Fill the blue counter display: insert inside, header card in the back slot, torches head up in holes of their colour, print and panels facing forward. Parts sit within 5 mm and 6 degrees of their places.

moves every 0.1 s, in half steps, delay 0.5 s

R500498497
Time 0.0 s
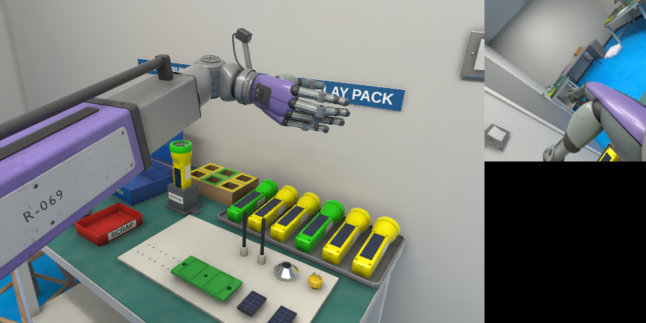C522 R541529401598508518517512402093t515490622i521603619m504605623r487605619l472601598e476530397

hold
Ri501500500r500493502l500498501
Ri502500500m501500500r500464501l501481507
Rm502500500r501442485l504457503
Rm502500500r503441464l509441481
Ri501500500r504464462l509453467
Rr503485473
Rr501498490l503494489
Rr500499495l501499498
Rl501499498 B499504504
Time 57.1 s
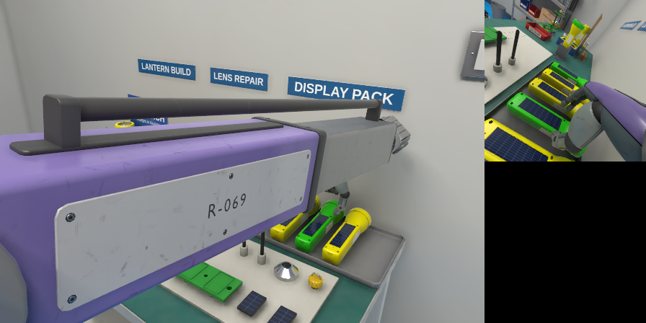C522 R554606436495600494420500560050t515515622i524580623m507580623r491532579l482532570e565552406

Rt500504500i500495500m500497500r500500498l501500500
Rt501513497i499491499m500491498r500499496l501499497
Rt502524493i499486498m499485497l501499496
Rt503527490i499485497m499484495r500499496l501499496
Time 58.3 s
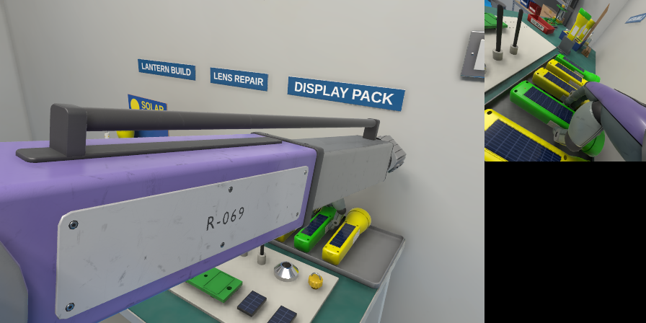C522 R553615436495600494420500560035t516523621i523573623m506572622r491530573l483531564e565560406

R500454500
R496434501501502497500r500500496
R483426511506504494500
R461426527511506490500
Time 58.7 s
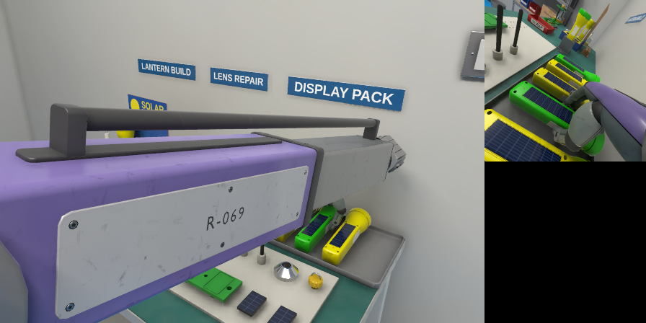C522 R553615436495600494420500560035t515522621i524572623m507572622r492529568l484531558e565560406

R440438545516510486500
R424452555518512485500
R415460560522512484500
R412468564521512482500
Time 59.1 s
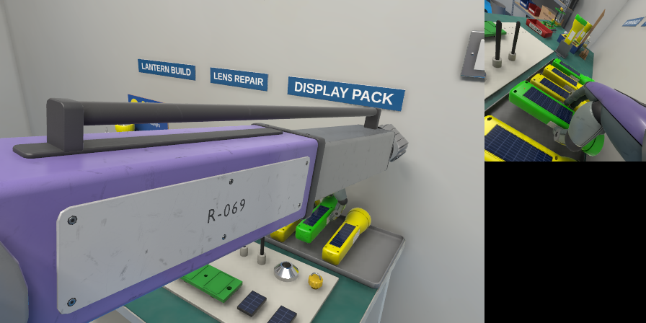C522 R553607436495600494420500560035t515522621i524572623m507572622r492529565l483531556e564553406

R411472564523512481500
R409474565524512483500
R409474565525512482500
R409476565525512482500
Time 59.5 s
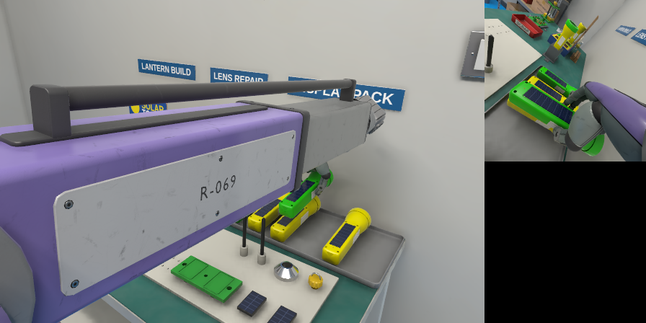C522 R542594445505600504424501565035t515522621i524572623m507572622r492529565l483531556e550541407

R409476565525512482500
R410476562525512482500
R408476563527510482500
R407474559527510482500
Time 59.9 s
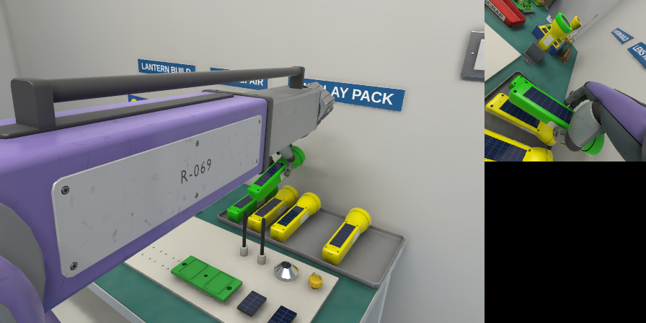C522 R525589459518597517430500571035t515522621i524572623m507572622r492529565l483531556e527537410

R403472554530508483500
R400470547530508483500
R397470533528504483500
R391468516524502485500
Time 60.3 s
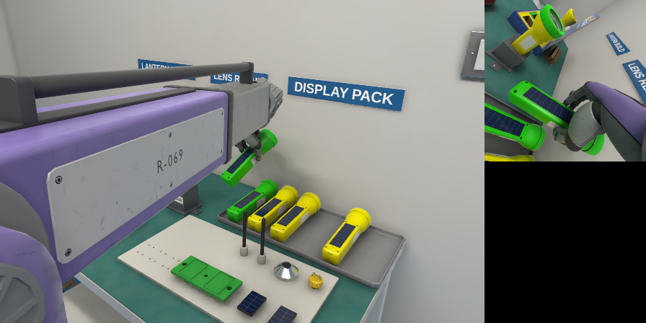C522 R507584474532589531436496577035t515522621i524572623m507572622r492529565l483531556e503536415

R392466494522498486500
R395464474518496485500
R400466458514496484500
R405472449511496483500
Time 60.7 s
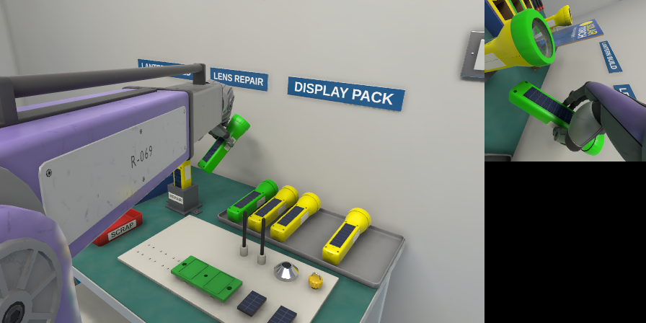C522 R488578486545577544441489580035t515522621i524572623m507572622r492529565l483531556e480538418

R411482454510496480500
R417492464509496478500
R424502483510496475500
R428512501510494475500t504528490m498484495
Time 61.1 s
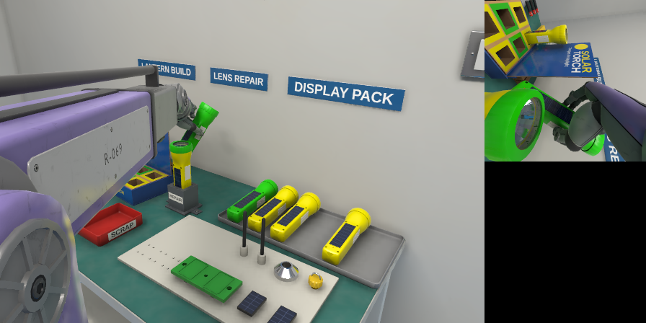C522 R466571487553564556439483577035t515522621i524572623m507572622r492529565l483531556e459538413

R435520519512494474500
R441528536512492474500
R444534552512490474500
R450538563513488476500
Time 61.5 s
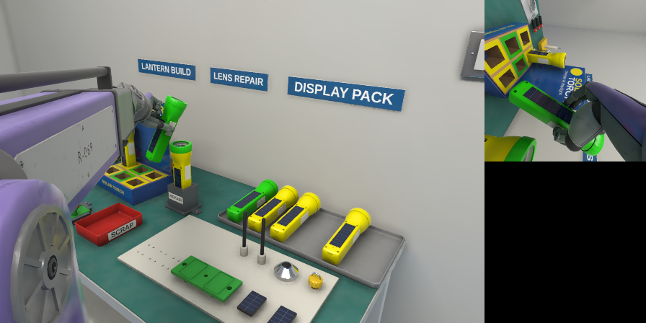C522 R447567478560552561435487575035t515522621i524572623m507572622r492529565l483531556e441539403

R459536564513488478500t500528490m500485495
R469530556511488483500
R478522544509490488500
R486514526505494492500
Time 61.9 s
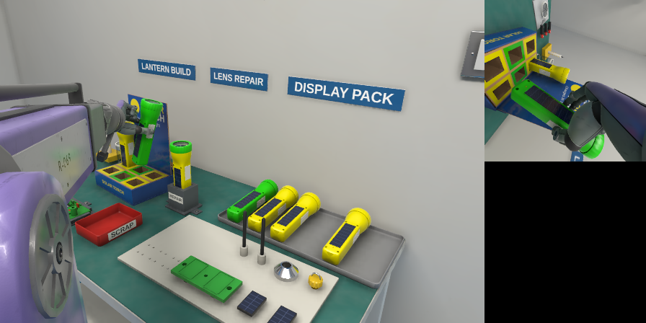C522 R433571482565535567430493571035t517522622i523572623m505571622r492529565l483531556e427547405

R494506513502496495500
hold
R502496499
hold
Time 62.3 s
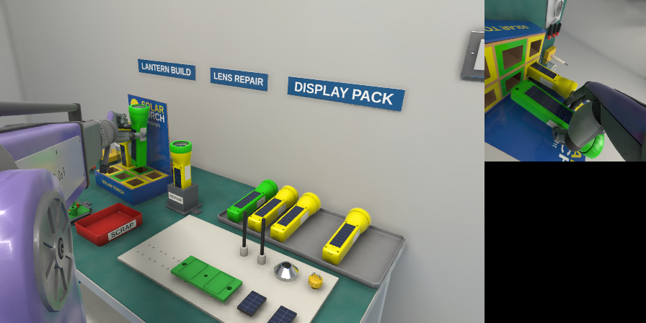C522 R424577494564521574425498566035t517522622i523572623m506571622r492529565l483531556e420559416

hold
R501504502501500497500
R499510504500500494500
R499516504500502494500t500528490i499487498
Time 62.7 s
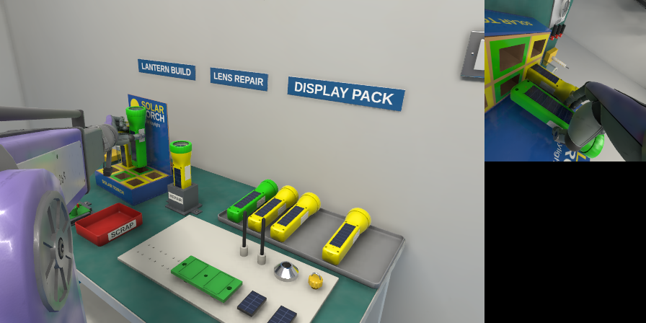C522 R421580499562515577422501562035t516522622i523572623m506572623r492529565l483531556e420563420

R499518503501502496500
R500518500
R499518498
R501522497
R501528497
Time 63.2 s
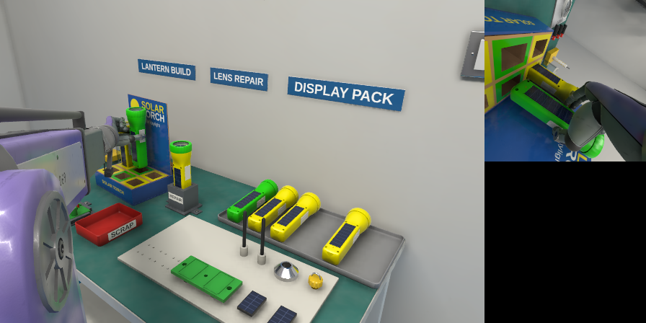C522 R421581500562514577422502562035t516522622i523572623m506572623r492529565l483531556e419564420

R502536499
R502538499
R501530497
R501520497
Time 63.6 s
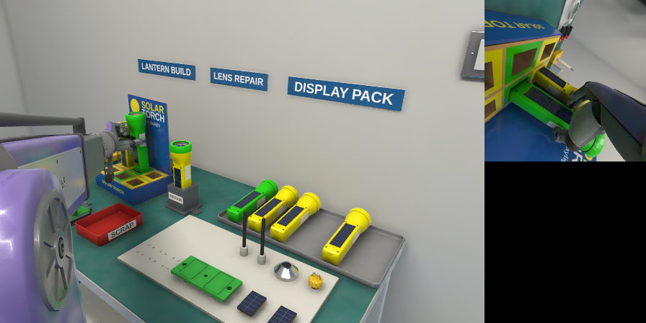C522 R421586500563512577422503563035t515522622i523572623m506572623r492529565l483531556e418568421

R499510498
hold
hold
hold
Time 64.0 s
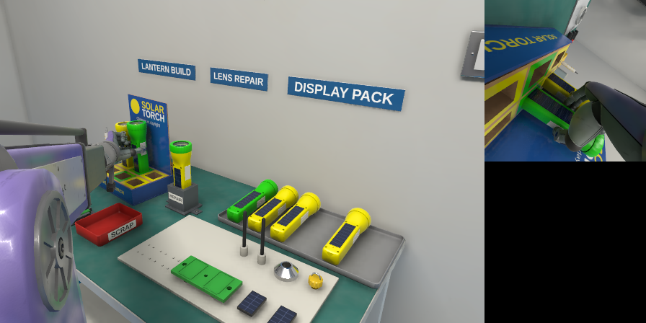C522 R421593500563512577422503563035t515522622i523572623m506572623r492529565l483531556e418574422

Rt500515496i500493499m500492497r500500499
Rt501500500i500501500m501500500r500499500l501500500
Rt500499500m500501500r500500499l500500499
Rr500500499l499500500
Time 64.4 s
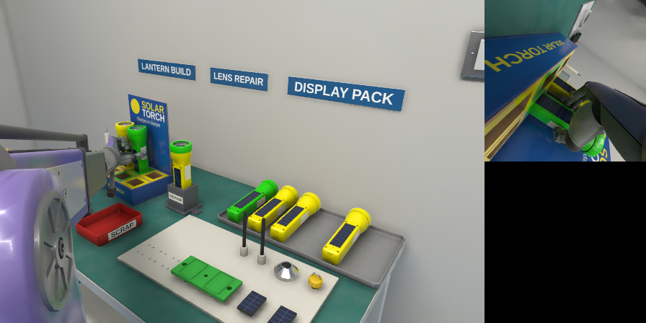C522 R421596500563512577422503563035t515522621i523572623m506572623r492529565l483531556e418577422

Rt499500500i500501500m499501500l500500501
Rm500501500l500500501
Rt500496500i500505500m500504500r500500501l501500501
Rr500500504l500500506
R497496491t500498500i500502500r499502508l500501510
R487494481r500501506l499500507
R474492465r500501503l500500506
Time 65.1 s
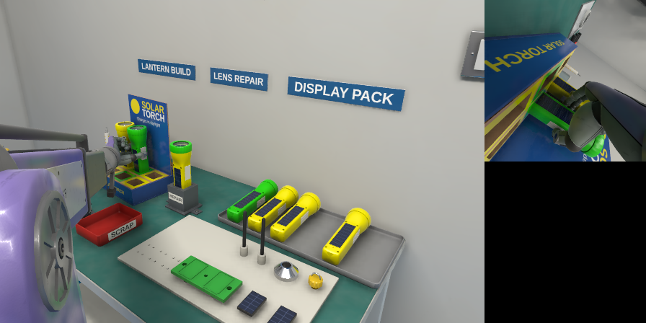C522 R421596500563512577422503563039t515520622i523574623m506574623r492528565l483531556e418577422

R462488448r500501503l500500505
R471478438496502501500
R496466436493504505500r500501503
R530454440489508506500t500498500i500502500m500502500r500501502l500501502
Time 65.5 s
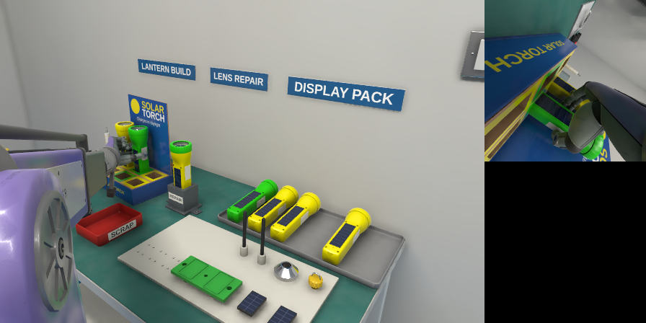C522 R421596500563512577422503563046t515516622i523578623m506577623r492529570l483531561e418577421

R557444445486510509500l500501502
R574438456484512510500l500501502
R582440468485512512500l500501502
R585442478485512512500
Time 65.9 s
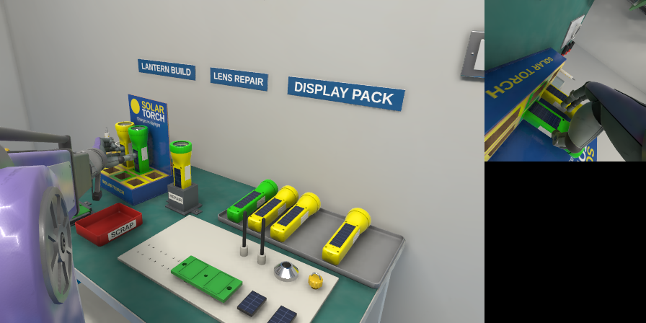C522 R415594492563513577422504563046t515517622i523578623m506578623r492530575l482531567e413574412

R588446483485510512500
R591448486485510512500
R593452488486510514500
R600460487484510514500
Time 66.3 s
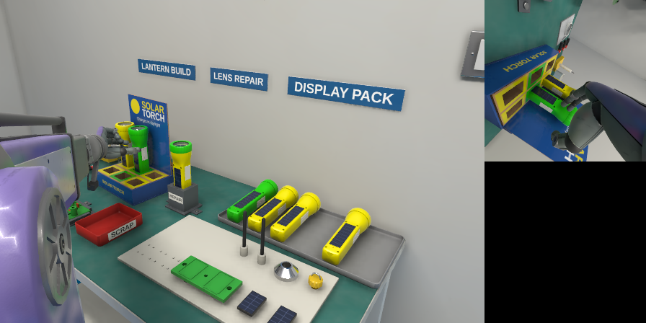C522 R422585480566522572426505567049t515515622i523579623m506580623r492531578l482532569e420560402

R603470486482510515500
R606480483481510518500
R610490480479508518500
R613498476477506519500
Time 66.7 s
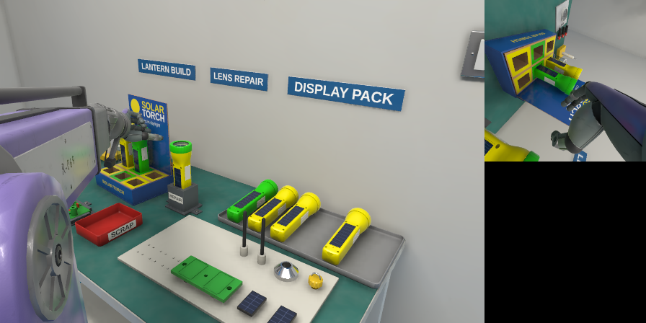C522 R442573475569537563431507572050t515515622i523580623m506580623r492532578l482532570e433545401

R611504473476504521500
R607512468476502521500
R606516464476500521500
R605518462477498523500
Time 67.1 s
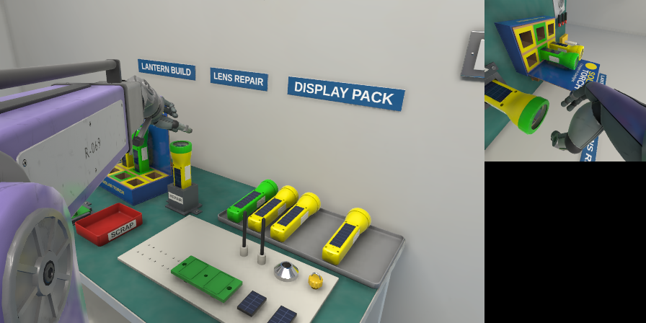C522 R463567472568551552435509576050t515515622i523580623m506580623r492532578l482532570e451534401

R605520460478498523500
R604522458478498523500
R603522454478496523500
R602522453478496523500
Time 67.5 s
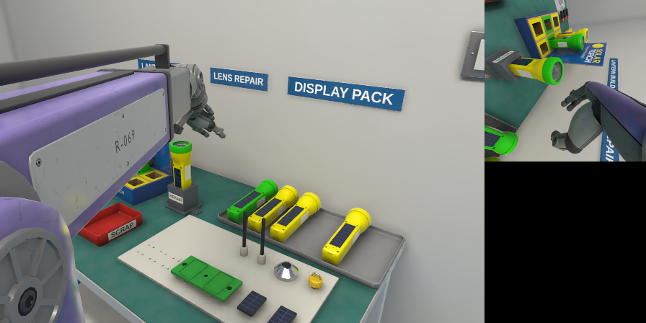C522 R486569467560569540436512576050t515515622i523580623m506580623r492532578l482532570e473528402

R602522453479496525500
R602522453479496525500
R601520451481494524500
R600520447483494523500
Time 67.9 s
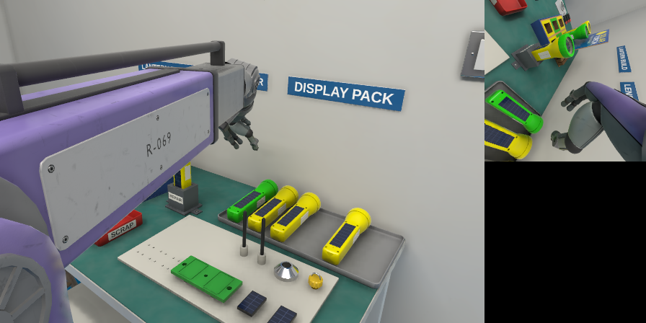C522 R507574458547583529432513572050t515515622i523580623m506580623r492532578l482532570e497526401

R600522447483494523500
R599526445483494523500
R597528446483494523500
R594534447484494521500
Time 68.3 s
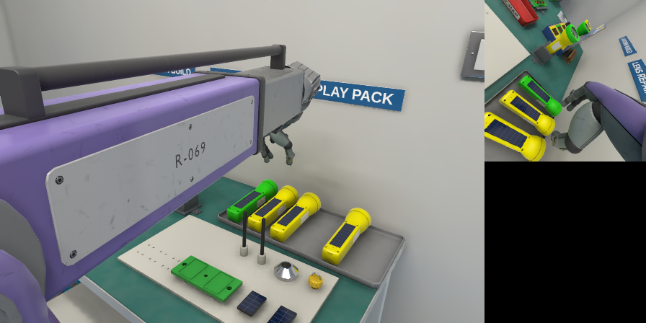C522 R527579449531593518428511568050t515515622i523580623m506580623r492532578l482532570e523528401

R588540449486496520500
R570548458489496517500
R545556471491498512500
R522550486496498506500
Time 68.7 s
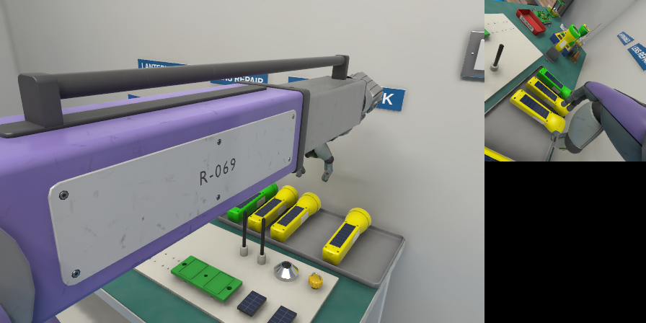C522 R547585438514599508423506563050t515515622i523580623m506580623r492532578l482532570e549532399

R506536494
R501518497
R499508498
hold
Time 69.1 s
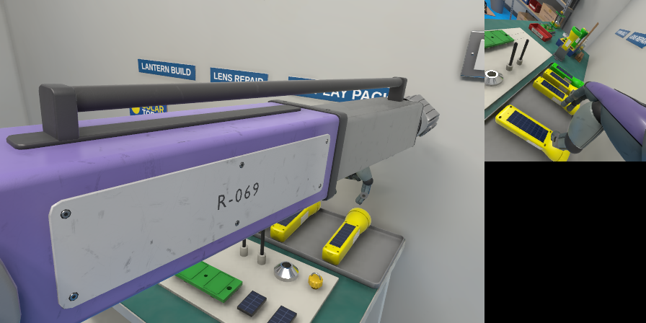C522 R563592428501600499420501561050t515515622i523580623m506580623r492532578l482532570e572541396

hold
hold
R499514498
R499532498
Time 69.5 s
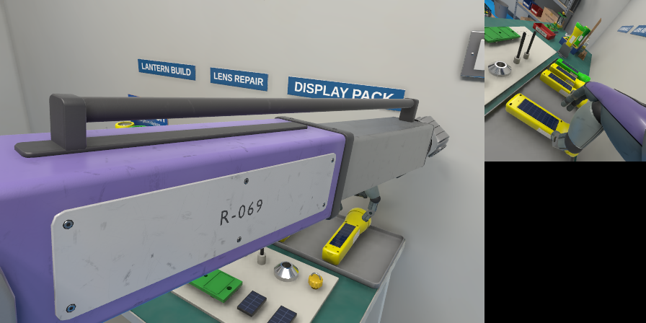C522 R567602426497600497420499559050t515515622i523580623m506580623r492532578l482532570e576548396

R499546498
R499550496t500502500i500499500m500498500
R499542496t500503500
R499528498t501512498i500494500m500494499r500499497l501500498
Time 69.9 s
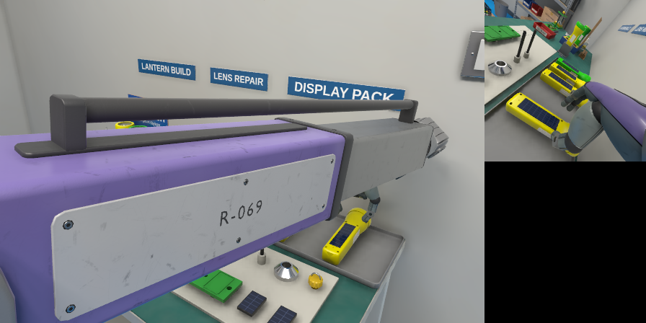C522 R567602426497600496420500559050t515515622i523580623m506580623r492532578l482532570e576549396

R499514498t500502500i500498500m500499500r499500500l500500501
Rt500505499i500497500m500496499r500500499l501500500
Rt500496501i500501500m500501500r500500501l500500501
Rt500498501i500498500m500499501
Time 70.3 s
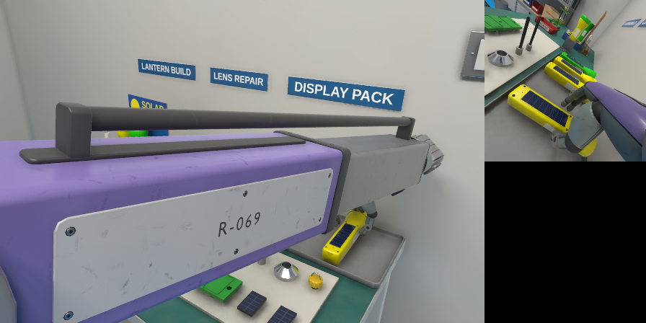C522 R567612426497600496420500559048t515516622i523579623m506579623r492532578l482532570e576557396

Ri500495500m500501501
Rt500499500
Rt500502500i500499500m500499500
Rt501513497i500495499m500493498r500499498l501500499
Rt502524493i499489498m500487496r500499496l501500497
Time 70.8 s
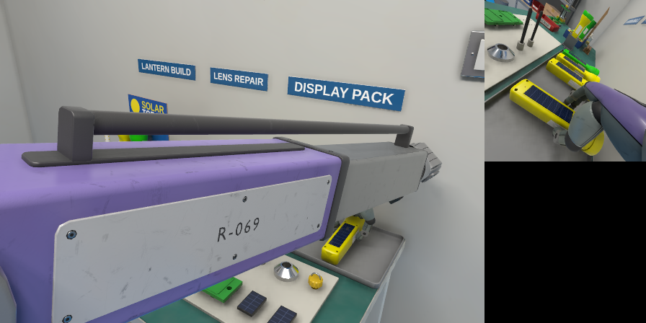C522 R567615426497600496420500559039t515521621i523576623m506575622r492531577l482532570e576560396

Rt503530490i498484497m500485495r500499496l502499496
Rr500499496l502499496
Rt503529490i498483496m499485495r500499496l502500496
Rr500499496l501500496
